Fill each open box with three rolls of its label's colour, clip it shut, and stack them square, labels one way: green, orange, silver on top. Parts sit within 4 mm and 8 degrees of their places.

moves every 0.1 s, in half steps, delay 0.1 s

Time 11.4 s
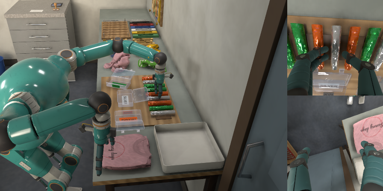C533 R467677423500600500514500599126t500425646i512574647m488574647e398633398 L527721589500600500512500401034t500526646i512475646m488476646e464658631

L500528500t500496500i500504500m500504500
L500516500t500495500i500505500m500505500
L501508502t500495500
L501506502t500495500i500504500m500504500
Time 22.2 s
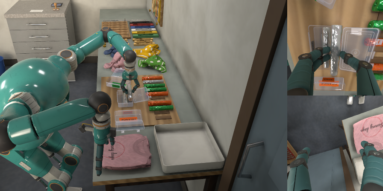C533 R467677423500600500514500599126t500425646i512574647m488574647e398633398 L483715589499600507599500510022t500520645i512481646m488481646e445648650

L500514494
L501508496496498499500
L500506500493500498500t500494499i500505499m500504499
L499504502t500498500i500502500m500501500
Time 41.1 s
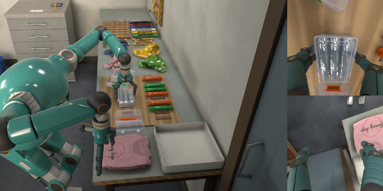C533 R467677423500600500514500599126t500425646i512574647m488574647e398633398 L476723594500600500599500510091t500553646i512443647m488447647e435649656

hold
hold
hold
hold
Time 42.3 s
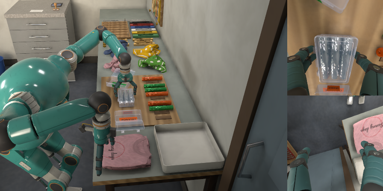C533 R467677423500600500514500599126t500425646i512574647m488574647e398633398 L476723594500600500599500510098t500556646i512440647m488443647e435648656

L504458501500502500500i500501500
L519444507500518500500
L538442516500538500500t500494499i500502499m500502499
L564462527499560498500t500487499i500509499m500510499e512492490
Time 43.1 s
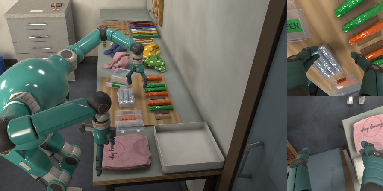C533 R467677423500600500514500599126t500425646i512574647m488574647e398633398 L497710603499600500585500447080t500549646i512451647m488453647e439647654

L590504538501588496500t500496500i500512500m500512500
L590504538501588496500t500494500i500512500m500512500
L587508535501584496500t500492500i500512500m500512500e546514464
L564516527501562498500t500491500i500512500m500510500
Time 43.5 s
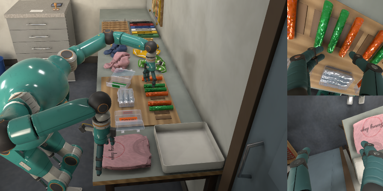C533 R467677423500600500514500599126t500425646i512574647m488574647e398633398 L516712611500600499536499407061t500544646i512464647m488467647e448651648

L538522516501538498500t500488500i500505500m500505500
L517518508501518498500t500488500i500505500m500504500
L505506503501506498500t500498500i500501500m500502500
Lt500494498i500509498m500508498
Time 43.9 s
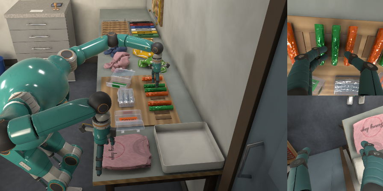C533 R467677423500600500514500599126t500425646i512574647m488574647e398633398 L523715614500600499512500401041t500531646i512473647m488474647e453654643

Lt500496500i500502500m500501500
Lt500491498i500505499m500505499
Lt500484496i500510497m500510497
Lt500499500i500501500m500499500
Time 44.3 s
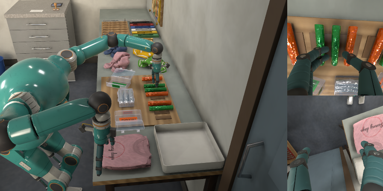C533 R467677423500600500514500599126t500425646i512574647m488574647e398633398 L523715614500600500512500401031t500525644i512477646m488478646e453654643

Lt500503502i500496501m500495501
L502502499
L502514499
L500528500
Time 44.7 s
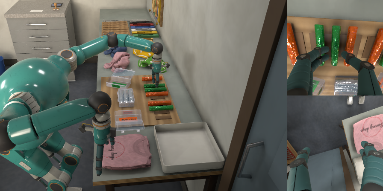C533 R467677423500600500514500599126t500425646i512574647m488574647e398633398 L523716614500600500512500401032t500525645i512476646m488476646e453654643

L499536498
L501538498
L500534500
L501526502t500495500i500504500m500504500
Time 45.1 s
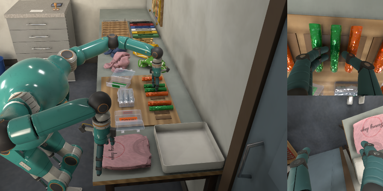C533 R467677423500600500514500599126t500425646i512574647m488574647e398633398 L523723613500600500512500401033t500525646i512475646m488476646e454657643

L500516500
L501510502t500494500i500504500m500504500
Lt500494500i500504501m500504501
Lt500499499i500499500m500499500
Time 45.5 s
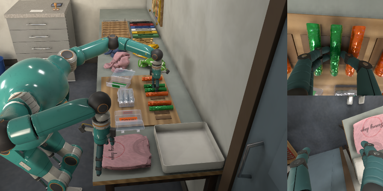C533 R467677423500600500514500599126t500425646i512574647m488574647e398633398 L523726613500600500512500401025t500521646i512479646m488480646e454658643

Lt500496498i500502499m500501499
Lt500493497i500504498m500504498
Lt500491497i500506498m500506498
L499504502m500505499
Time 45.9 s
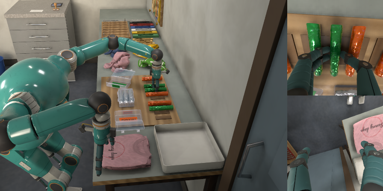C533 R467677423500600500514500599126t500425646i512574647m488574647e398633398 L523726613500600500512500401023t500520645i512480646m488480646e454658643

L499486502
L499460502
L492426502500502500500
L478408504500504500500
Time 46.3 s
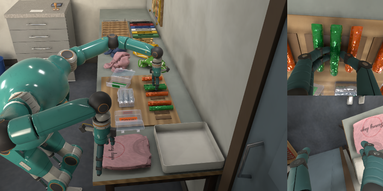C533 R467677423500600500514500599126t500425646i512574647m488574647e398633398 L523720614500600500512500401022t500520645i512480646m488480646e454657643

L440430517499512498500
L397470532499520496500
L372496539499526496500
L366502541499526496500
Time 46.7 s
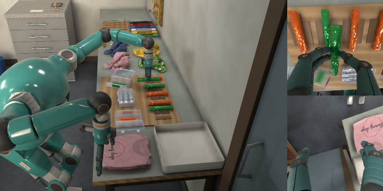C533 R467677423500600500514500599126t500425646i512574647m488574647e398633398 L508708619503600500501500400022t500520645i512480646m488480646e442650652

L366504539499526498500
L368504539499526498500e361456532
L372506539499526496500e359460518
L378510538499524496500e360470507
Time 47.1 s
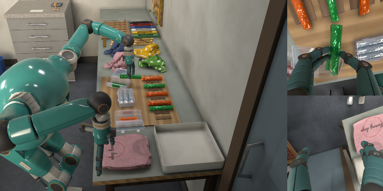C533 R467678423500600500514500599126t500425646i512574647m488574647e398633398 L480709628505600499481500402022t500520645i512480646m488480646e414640663

L410522526498518499500e399480498
L452536514498510501500
L483530507
hold
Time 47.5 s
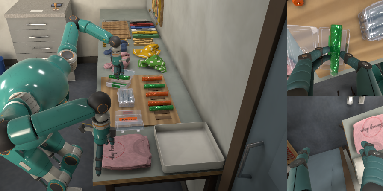C533 R467677423500600500514500599126t500425646i512574647m488574647e398633398 L463714633507600497470500405022t500520645i512480646m488480646e392636663

L500500500500500500500
hold
hold
hold
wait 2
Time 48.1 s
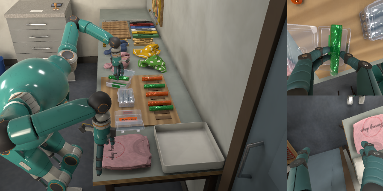C533 R467677423500600500514500599126t500425646i512574647m488574647e398633398 L463714633507600497470500405022t500520645i512480646m488480646e392636663

L501500502
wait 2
L497508503
L493516506
L491518505
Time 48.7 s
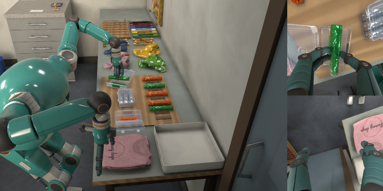C533 R467677423500600500514500599126t500425646i512574647m488574647e398633398 L463715633507600497470500405022t500520645i512480646m488480646e392635663

L492516502
L496518501501502502500
L500524500503502503500
L504526499504500507500m500506498
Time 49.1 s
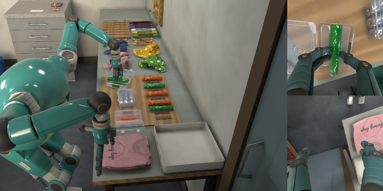C533 R467677423500600500514500599126t500425646i512574647m488574647e398633398 L462719634506600497469499405022t500520645i512480646m488480646e392635663

L504522499503500512500t500494498i500504499m500505498
L504512499t500498500i500501500m500502500
L502506499t500501500i500499500m500499500
Lt500502500i500498500m500497500
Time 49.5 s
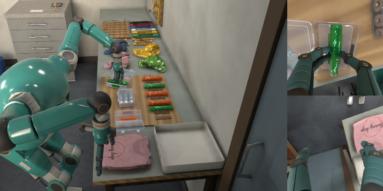C533 R467677423500600500514500599126t500425646i512574647m488574647e398633398 L462723634500600500469500405023t500520645i512480646m488480646e398636663

Li500498500
hold
hold
L500478500
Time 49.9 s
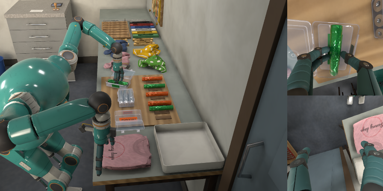C533 R467677423500600500514500599126t500425646i512574647m488574647e398633398 L462724634500600500469500405027t500522645i512478646m488478646e398636663

L502456499
L520440498500496500500t500502500
L544436495501490502500t500504500i500498500m500498501
L579458492501484502500
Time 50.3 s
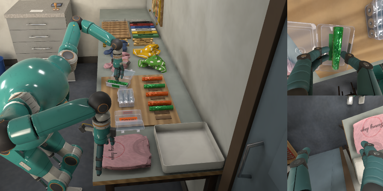C533 R467677423500600500514500599126t500425646i512574647m488574647e398633398 L464716634501600500470500405028t500522645i512478646m488478646e397636663

L609484487498478501500i500498500
L623500487500474500500m500499500
L625502486500474500500
L623500485500476500500e612540469
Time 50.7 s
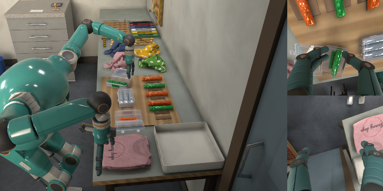C533 R467677423500600500514500599126t500425646i512574647m488574647e398633398 L485710631500600499485499401033t500526645i512476646m488476647e416641662

L623500487502476499500e607534458
L619502486502476499500e600530450
L609508489501478498500e592524444
L575520493501484498500e561522459
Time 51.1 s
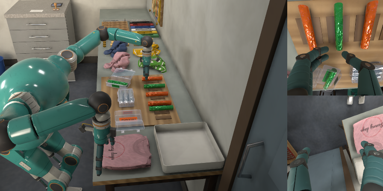C533 R467677423500600500514500599126t500425646i512574647m488574647e398633398 L511711628499600499504499400033t500526645i512476646m488476647e440649653

L541528496501492498500e533516476
L515520502e510508493
hold
hold
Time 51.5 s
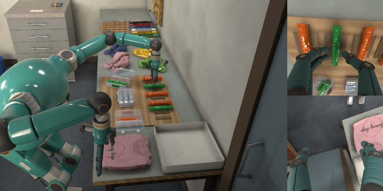C533 R467678423499600500514500599126t500425646i512574647m488574647e398634398 L522716626500600500511500401033t500526645i512476646m488476647e449653647

hold
hold
L499514498500498500500
L499528496
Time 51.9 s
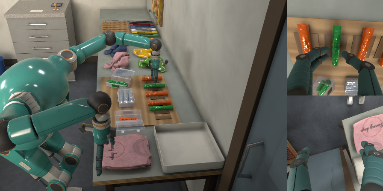C533 R467677423500600500514500599126t500425646i512574647m488574647e398633398 L522715626500600500511500401033t500526645i512476646m488476647e449653647

L499538496
L501538498
L502534499
L500528500t500496500i500503500m500504500
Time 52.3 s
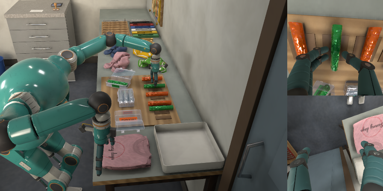C533 R467677423500600500514500599126t500425646i512574647m488574647e398633398 L522722626500600500512500401033t500526645i512476646m488476647e449655647

L500516500t500495500i500504500m500505500
L500506500t500495500i500504500m500505500
Lt500495500i500504500m500505500
L500500500t500501500i500504500m500501500
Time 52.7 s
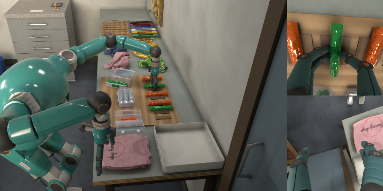C533 R467677423500600500514500599126t500425646i512574647m488574647e398633398 L522726626500600500512500401026t500522646i512479646m488479647e450657647

Lt500499500i500500501
Lt500495499i500502500m500503499
L500498500t500491497i500503498m500505498
L500478500t500490497i500506498m500507498
